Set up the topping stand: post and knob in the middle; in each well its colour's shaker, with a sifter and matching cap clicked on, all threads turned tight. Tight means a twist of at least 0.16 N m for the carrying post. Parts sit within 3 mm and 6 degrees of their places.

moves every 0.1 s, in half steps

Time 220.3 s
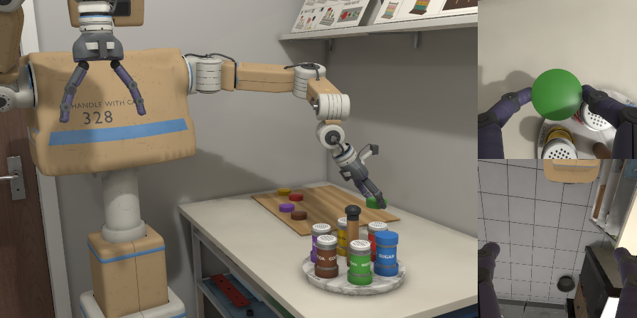C512 R436525495500600500588500548126t500426646i500574647e386460519 L591602578555583512522500402048t500532645i500468646e550520616

L492462398e478464386
L482462401e469464389
L471464404500498500500e457466390
L459464406e448472397
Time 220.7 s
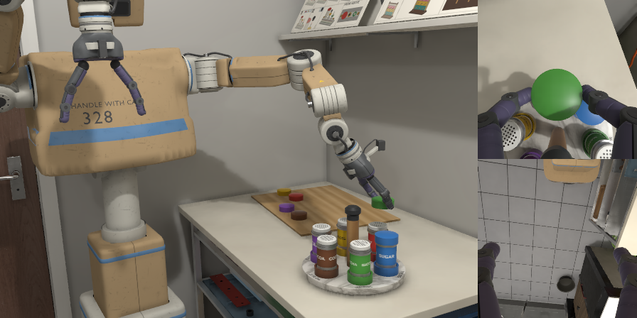C512 R436525495500600500588500548126t500426646i500574647e386460519 L588594555555583513523500403048t500532645i500468646e544512592

L444468413e443480404
L429480423e440488414
L423500434e439506422
L437538452
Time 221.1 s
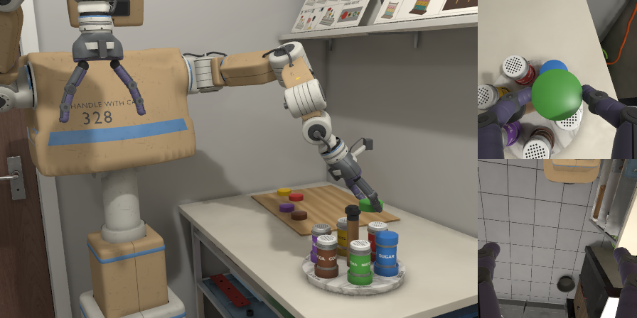C512 R436525495500600500588500548126t500426646i500574647e386460519 L574591538555583513523500403048t500532645i500468646e532508575

L456570468
L476576485500500500500
L490560497
L496532502
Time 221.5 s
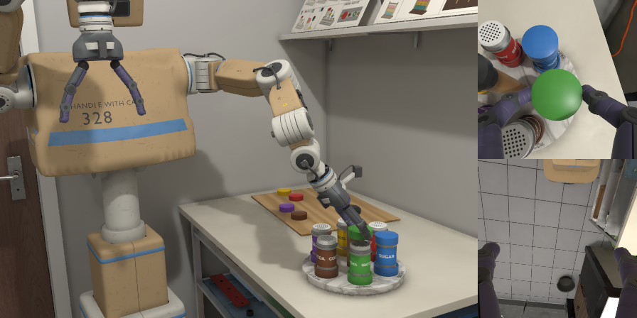C512 R436525495500600500588500548126t500426646i500574647e386460520 L568606533555582514524501403048t500532645i500468646e524520568

hold
hold
hold
hold
hold
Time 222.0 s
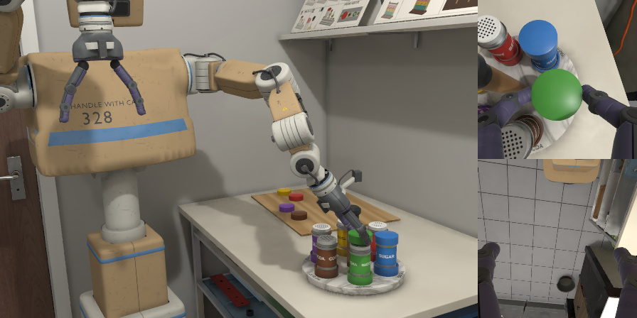C512 R436525495500600500588500548126t500426646i500574647e386460520 L568608533555583513523500403048t500532645i500468646e524521568

L498502504
L497512506
L497520506
L498522504
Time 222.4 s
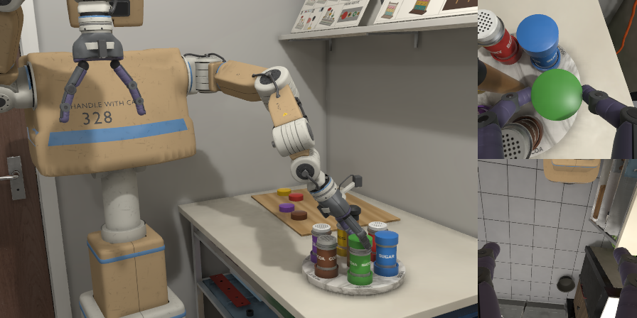C512 R436525495500600500588500548126t500426646i500574647e386460520 L568612533555583513523500403048t500532645i500468646e524523568

L496520503
L496516503
L496516503
L496518503
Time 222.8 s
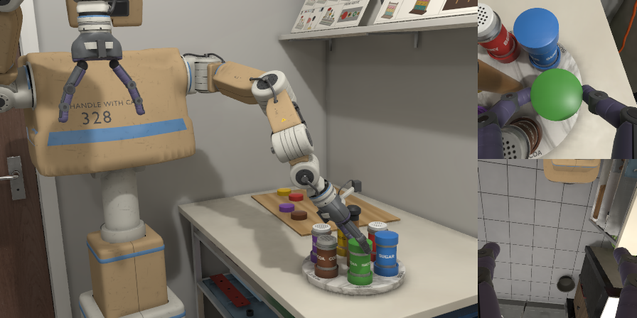C512 R435525495500600500588500548126t500426646i500574647e386460519 L568614533556582513524500403048t500532645i500468646e522526567

L496520503500500502500
hold
hold
hold
L496510503t500484496i500524494
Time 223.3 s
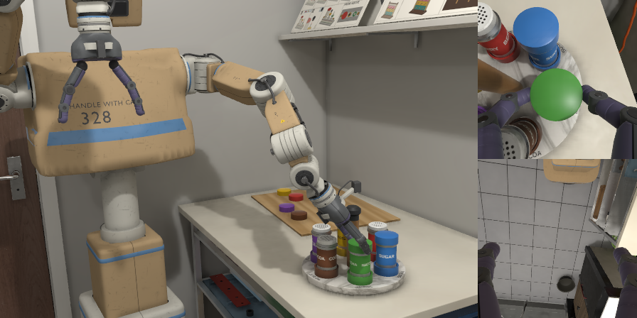C512 R435525495500600500588500548126t500426646i500574647e386460519 L568614533556582513524500403048t500532645i500467645e522527566

L496502503t500501500i500501500
L498502504t500502500i500498500
L498502504t500504500i500497500
L496496503t500511500i500491500
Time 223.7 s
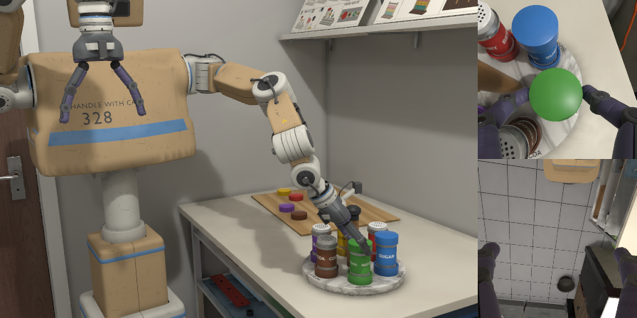C512 R436525495500600500588500548126t500426646i500574647e386460520 L568615533555583513524500403054t500534645i500464646e522526567

L496486503t500514501i500487501
L496468503t500510501i500490501
L493452507i500495500
L480450528500498500500
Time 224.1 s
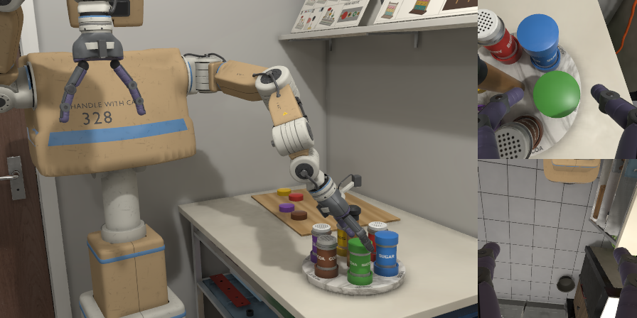C512 R436525495500600500588500548126t500426646i500574647e386460520 L568609533555582513523500403077t500547646i500453647e525521568

L464456548500496502500e533454526
L457472571500490502500e531454526
L453488591500484504500e523456527
L454502599501482506500e524468531
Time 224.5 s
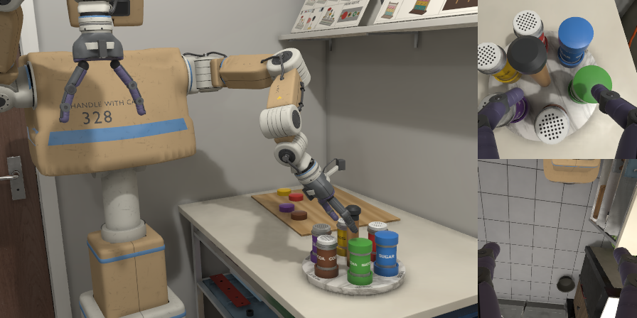C512 R436525495500600500588500548126t500426646i500574647e386460519 L560603547553583515529498404077t500547646i500453646e533511575

Re504500502 L457506604501482508500e524478533
L463510604501480508500e526484535
L467510603499480506500e527496540
L473510606499482506500e530502548
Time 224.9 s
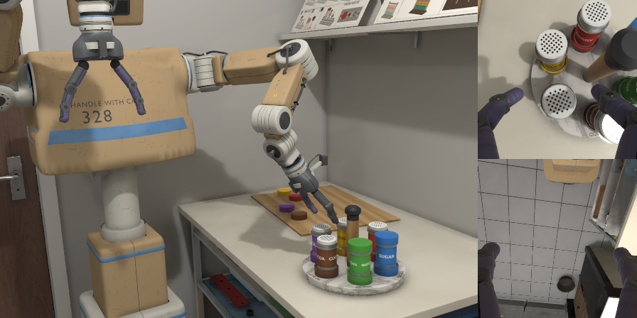C512 R436525495500600500588500548126t500426646i500574647e385459519 L552606569547586520542499409077t500547646i500453646e539507584

L477510606499482506500
L483510609499480506500
L487510609499482506500
L493508608497482506500
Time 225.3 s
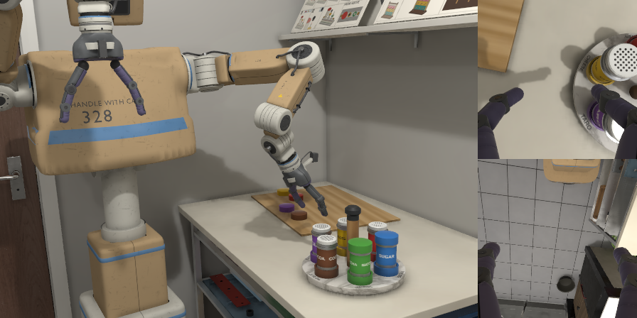C512 R436525495500600500588500548126t500426646i500574647e385459519 L548609593540588524553499415077t500547646i500453646e546509599

L495508604497482506500
L499508605499484506500
L501508605498484504500
L499510607498482504500e496530645
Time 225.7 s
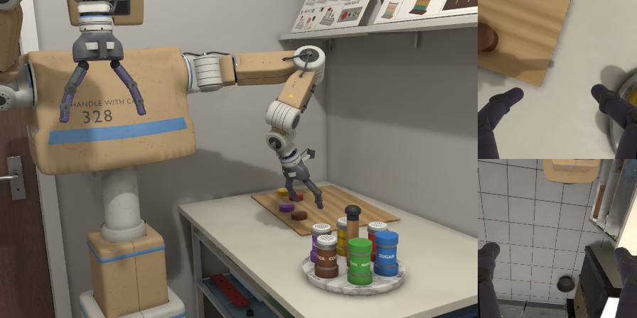C512 R436525495500600500588500548126t500426646i500574647e385459519 L549611616533590527563500423077t500547646i500453646e551511624

L499510607497482506500e474540664
L499510609496482503500
L499510607496484503500e435524655
L499508607496484503500e422502629
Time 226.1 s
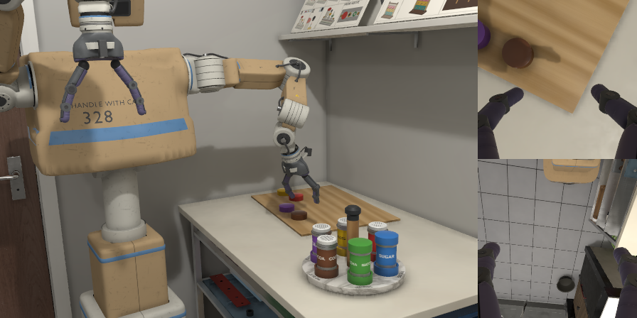C512 R436525495500600500588500548126t500426646i500574647e385459519 L549614639525593528573500432077t500547646i500453646e541519660

L503506609498482502500
L503506607496482502500
L501508605496484502500
L501508607496484502500e414496564
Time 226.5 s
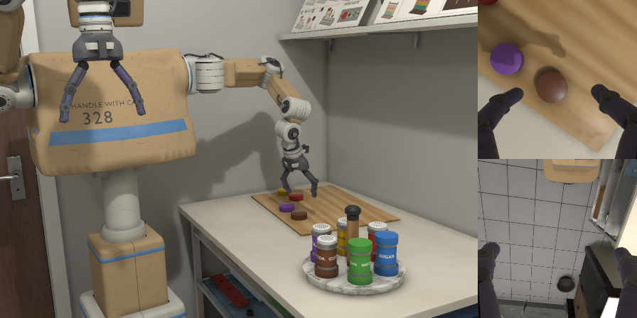C512 R436525495500600500588500548126t500426646i500574647e386460520 L550616662519594529582501442077t500547646i500453646e522516682

L499508607494484501500e417498554
L499508607494484501500e431496540
L501508607496484502500e448498526
L501510607496484502500e462502515
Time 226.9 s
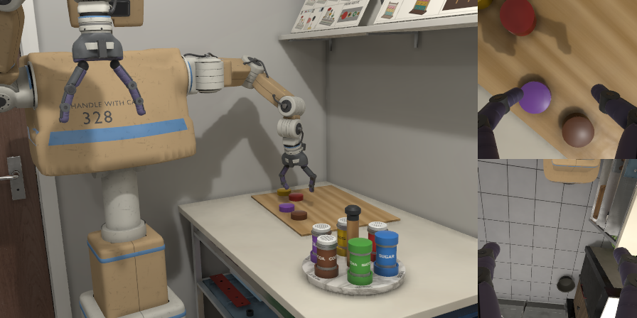C512 R435525495500600500588500548126t500426646i500574647e386460519 L551619686514595527588501453077t500547646i500453646e508516690

L501512605494484501500
L499512605494482501500
L500516601496484502500
L498520580498488500500
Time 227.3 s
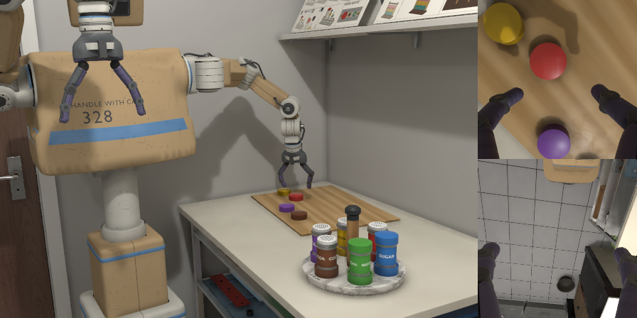C512 R436525495500600500588500548126t500426646i500574647e386460519 L551623708509597524593501464077t500547646i500453646e505517692

L499520556498492500500
L499510528
hold
L496498500
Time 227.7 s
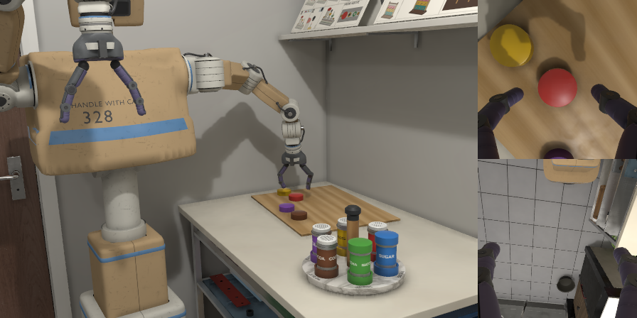C512 R436525495500600500588500548126t500426646i500574647e386460519 L551626716508597523595500468077t500547646i500453646e506520691

hold
L498500500t500495500i500506500
L498512500
L498526498t500495500
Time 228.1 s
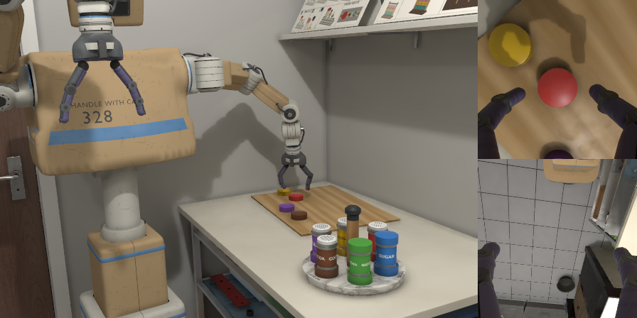C512 R436525495500600500588500548126t500426646i500574647e386460519 L551627716508597523595500468073t500545646i500455646e507522690

L498534498t500495500i500505500e503538492
L498532498i500505500e497544494
L498524500t500495500i500505500
L496516500t500495500i500505500
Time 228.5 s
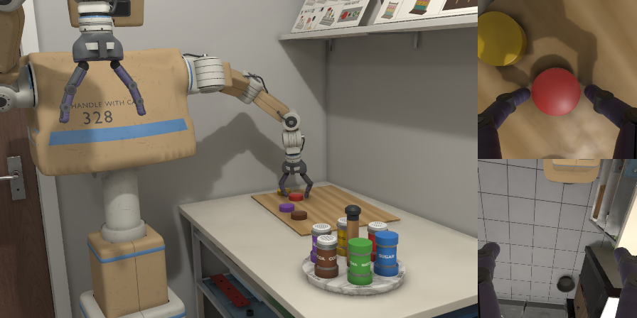C512 R436525495500600500588500548126t500426646i500574647e386460519 L552634716508597523595500468061t500539646i500461646e507529689

L496508500t500495500i500505500
Lt500495500i500505500
Lt500495500i500505500
Lt500495500i500505500
Lt500494499i500508499
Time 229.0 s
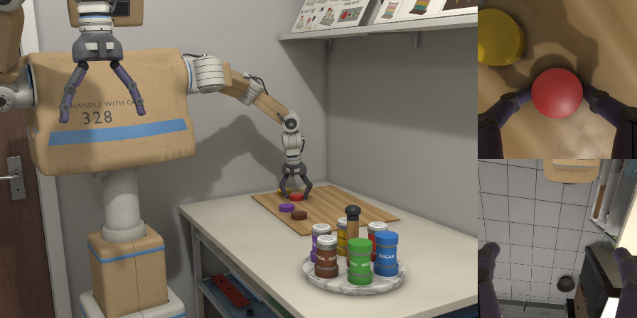C512 R436525495500600500588500548126t500426646i500574647e386460520 L552636715508597523595500468051t500534646i500467646e507530689

Lt500482495i500526493
L496496502t500471490i500540484
L498480496t500469489i500543482
L502462486500502500500t500469489i500544481
L508456455500506500500e493470507
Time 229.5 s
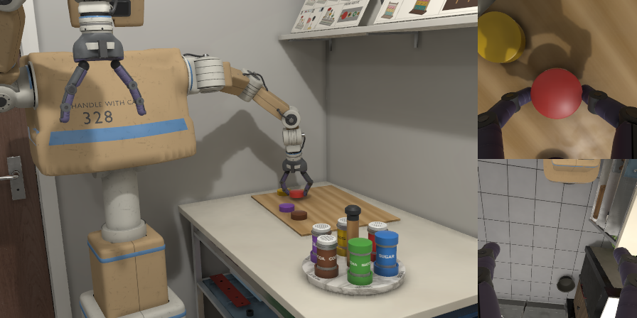C512 R436525495500600500588500548126t500426646i500574647e386460520 L552631713508597524594500467047t500531645i500468646e506527690

L516456419500512500500e500476504
L520462402500514500500
L523470398500514500500
L523476398498514500500
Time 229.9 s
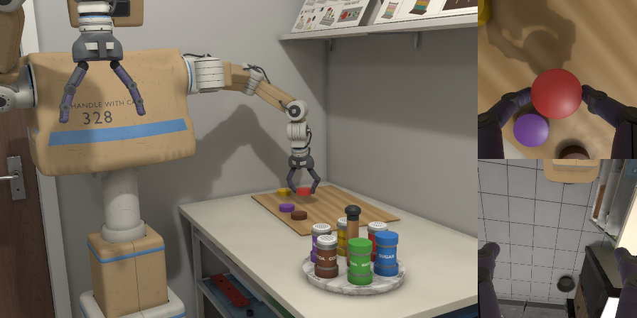C512 R436525495500600500588500548126t500426646i500574647e386460520 L557624692511597523590500457047t500531645i500468646e508522690

L523478398498514500500e539500481
L521476396500514502500e545504475
L520476400500514502500e552504468
L522478400500514500500
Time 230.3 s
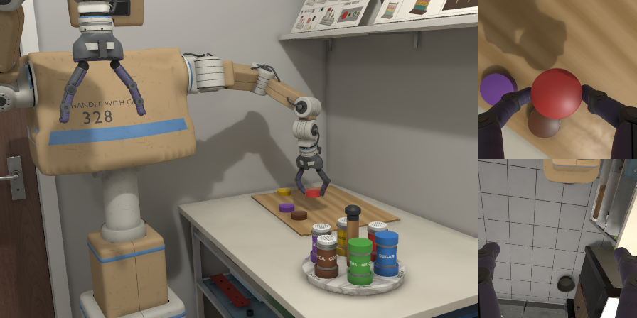C512 R436525495500600500588500548126t500426646i500574647e386460519 L562620669514597522585500447047t500531645i500468646e518522685

L525478398498514500500
L522476400498514502500
L520476400500514502500e570476436
L521476398500514500500e569474428
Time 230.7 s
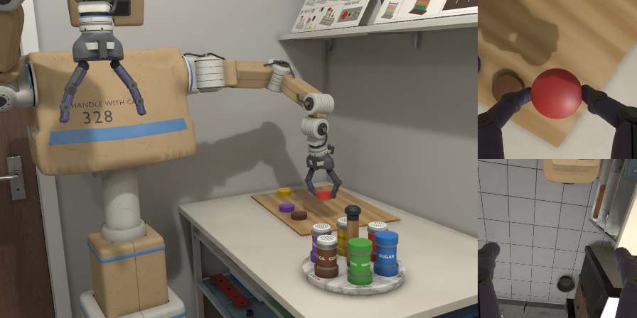C512 R436525495500600500588500548126t500426646i500574647e386460519 L568615647515597520579500439047t500531645i500468646e532519673

L521478398500514500500
L521478396500516500500
L521476398500516502500
L522476400500514500500
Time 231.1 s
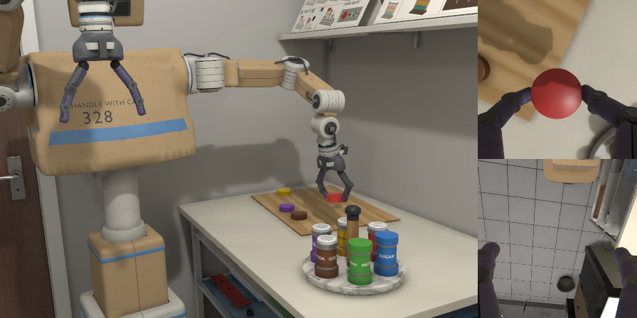C512 R436525495500600500588500548126t500426646i500574647e386460519 L573611624517597518571500430047t500531645i500468646e543517656

L523476398498514500500
L523476398500514500500e531490409
L521476398500514500500e526486404
L523474398500514498500e518484403
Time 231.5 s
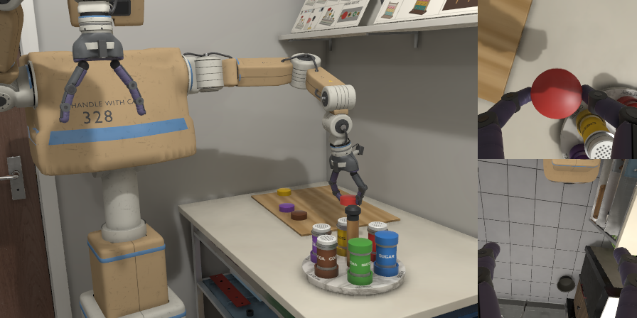C512 R436525495500600500588500548126t500426646i500574647e385459519 L579606601519597516564501423047t500531645i500468646e550515637

L522476400498514498500
L520478400498514498500
L521480398500516498500
L523488398500516500500
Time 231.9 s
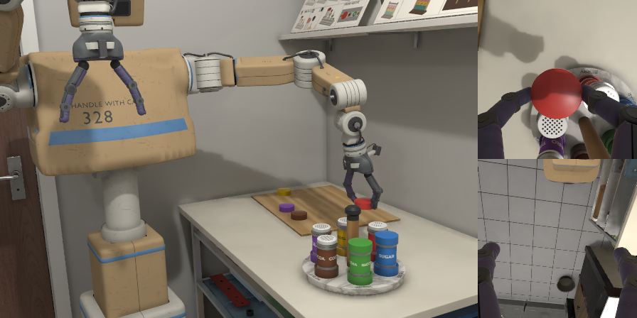C512 R436525495500600500588500548126t500426646i500574647e385459519 L583603582521597514556500417047t500531645i500468646e550513616

L520500402498514500500
L515518427498510498500
L507528459500508498500
L502520482
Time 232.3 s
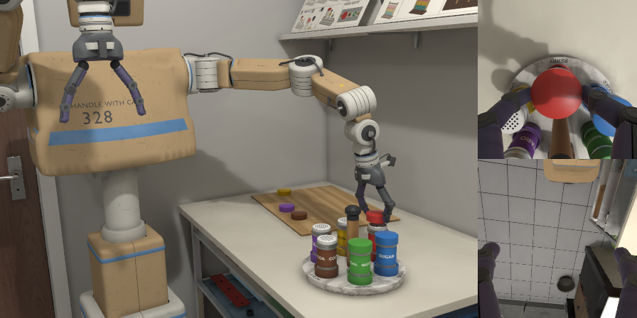C512 R436525495500600500588500548126t500426646i500574647e385459519 L587607565521597512549501413047t500531645i500468646e546516598

hold
L498498504498500498500
L496496503
hold
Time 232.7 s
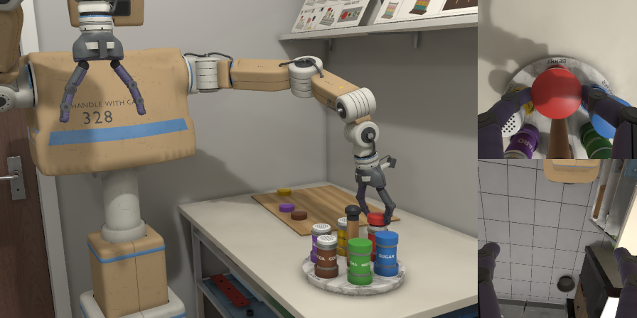C512 R436525495500600500588500548126t500426646i500574647e385459519 L587608564522597512548500412047t500531645i500468646e546517597

L496498502
L496506502
L494514501
L496520502
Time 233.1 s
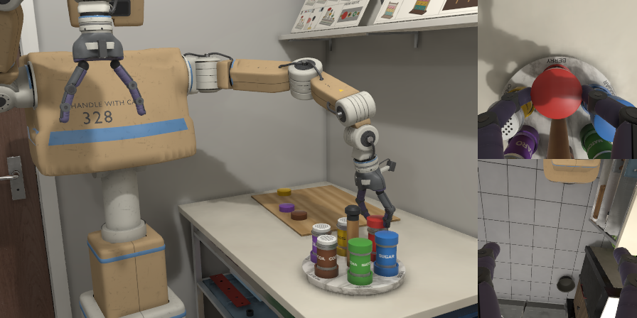C512 R436525495500600500588500548126t500426646i500574647e385459519 L587611564522597512548500412047t500531645i500468646e545518596

L496520502
L496518503
L496516502
L496518502
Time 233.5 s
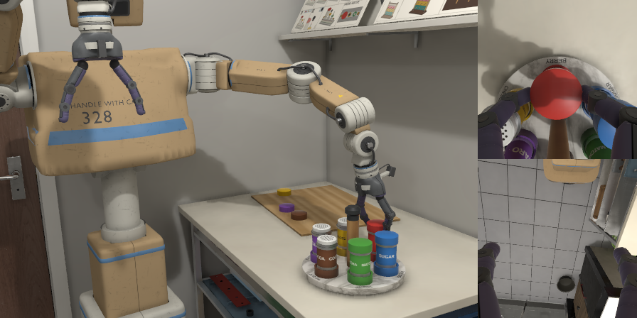C512 R435525495500600500588500548126t500426646i500574647e385459519 L587614564522597512549500413047t500531645i500467646e545521595

L496518502
L496516502
L496518502
hold
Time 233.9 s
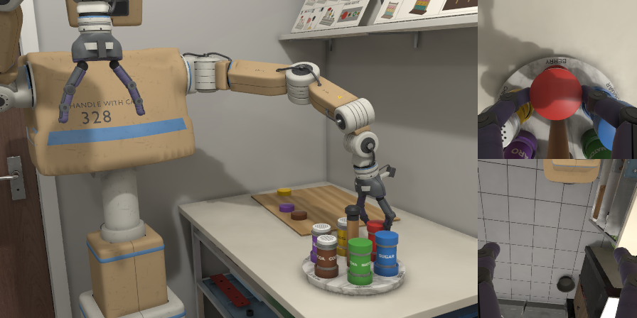C512 R435525495500600500588500548126t500426646i500574647e386460520 L587614564522597512549500413047t500530645i500467645e544522594

hold
L496508503t500477493i500535489
L496502503t500492498i500513498
L496502502t500501500i500499500
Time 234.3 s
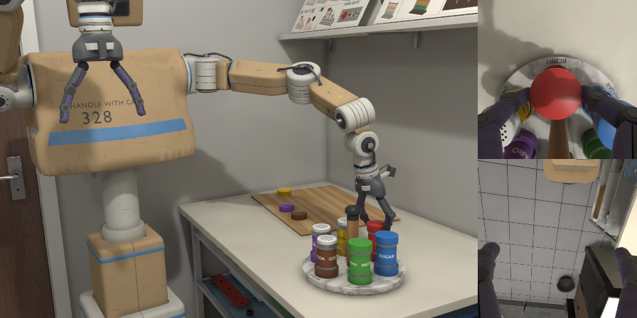C512 R436525495500600500588500548126t500426646i500574647e386460520 L588614564522597512548500412049t500531645i500466646e544521595

L496500502t500503500i500498500
L494498503t500505500i500496500
L494490503t500516501i500487501
L496468502t500515501i500487501
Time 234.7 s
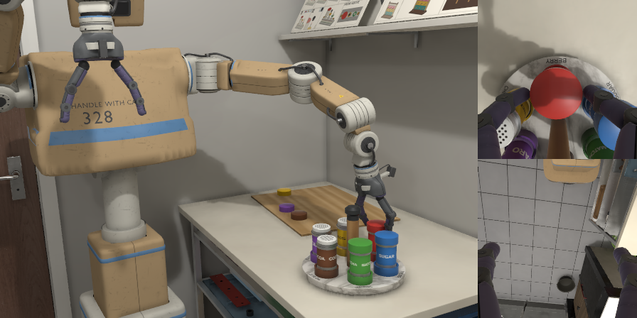C512 R436525495500600500588500548126t500426646i500574647e386460520 L587614564522597512548500412060t500538645i500461646e545521596

L493450507t500510501i500492501
L482452530t500502500
L473464557502498500500i500501500
L464482582502496500500
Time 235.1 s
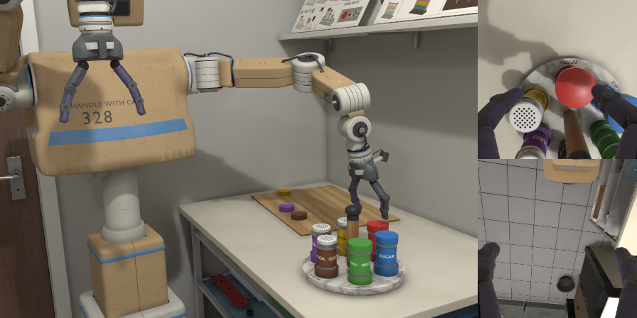C512 R436525495500600500588500548126t500426646i500574647e385459519 L584604572523597512549499413078t500547646i500453647e549515606

L458500596502494500500
L456510597500492500500
L456516597500492500500
L456518597502494500500
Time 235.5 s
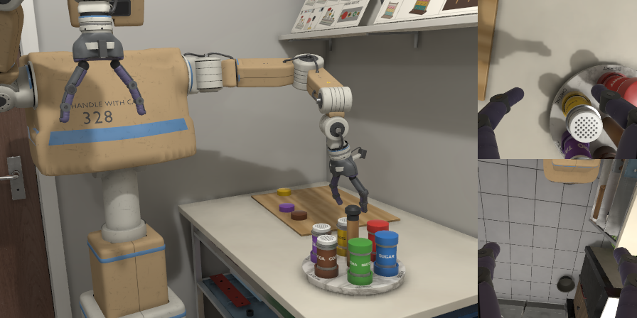C512 R436525495500600500588500548126t500426646i500574647e385459519 L575608594523596513553499415077t500547646i500453647e551515628

L456518597502494500500
L456518597502492500500
L458518598502492500500
L458518596502494500500
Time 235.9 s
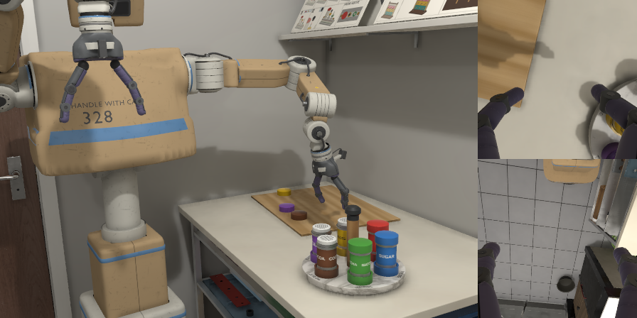C512 R436525495500600500588500548126t500426646i500574647e385460519 L566612615523596515558499418077t500547646i500453647e547517647

L456518597502494500500
L456518597502492500500
L456518597500492500500e452500577
L458520598500494498500e446500580
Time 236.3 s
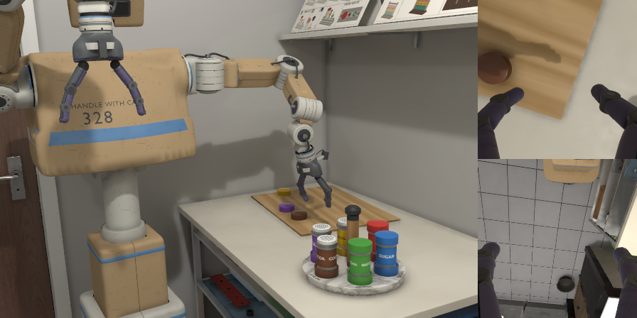C512 R436525495500600500588500548126t500426646i500574647e386460520 L557617636522596518562500421077t500547646i500453647e539517664

L458520596500494498500e441498573
L456522595500494500500e438492565
Re506502501 L459526590500494500500e441494557
L469526573500494498500e453496541
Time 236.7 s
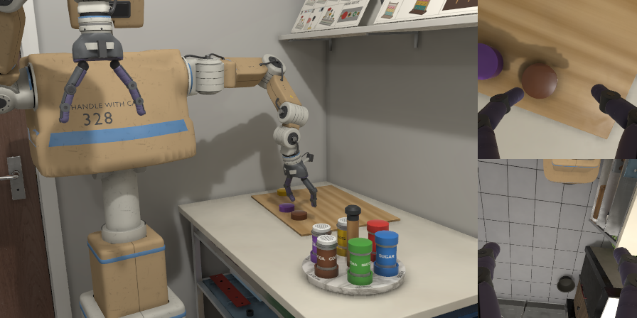C512 R436525495500600500588500548126t500426646i500574647e386460520 L549623656522596519565500424077t500547646i500453647e526516679

L476526549e469502524
L487516527
L495502509500500500500
hold
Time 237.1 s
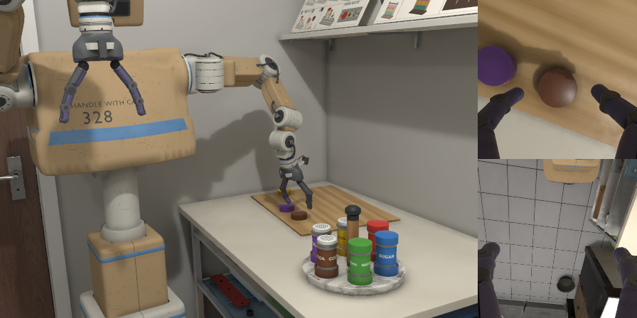C512 R436525495500600500588500548126t500426646i500574647e386460519 L547626661522595520566500425077t500547646i500453647e521516682

hold
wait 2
L498498500
L498498498
hold
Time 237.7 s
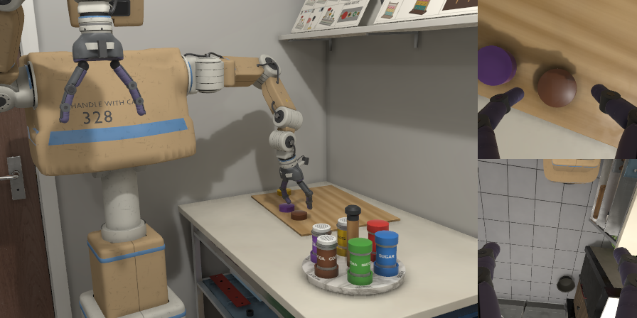C512 R436525495500600500588500548126t500426646i500574647e386460519 L547626661522595520566500425077t500547646i500453647e522516682

hold
hold
L498512502t500496500i500505500
L498528502
L500532502i500505500
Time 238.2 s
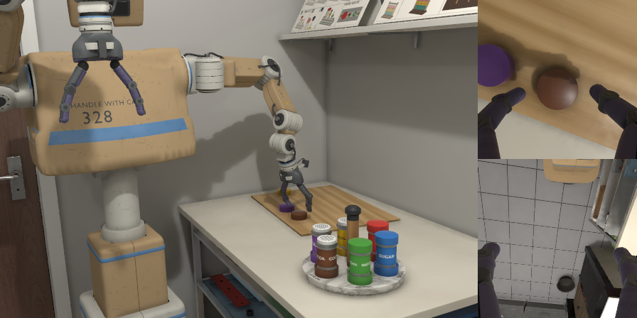C512 R436525495500600500588500548126t500426646i500574647e386460519 L547630661522595520566500425071t500544646i500457647e523518681

L500530502t500496500i500505500e546498457
L500524502t500495500i500505500e561484443
L496516500i500505500e548490449
L494508499t500495500i500505500e525496473
